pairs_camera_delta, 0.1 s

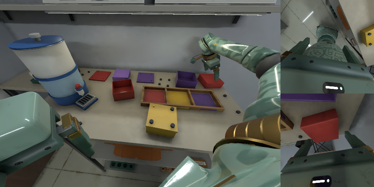R 454 -129 636, 49 63 59, -1 -68 73, 110. L -139 118 145, 0 73 68, 82 -39 42, 110. Base. Head -35 43. Camera 412, 0 -73 -68

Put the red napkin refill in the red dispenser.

R: position x=+0 y=+0 z=+1 rotation rx=+0.3 ry=+0.0 rz=+0.1 grip=+1 | L: position x=+0 y=+0 z=+0 | base forward=+0 left=+0 turn_left=+0.0
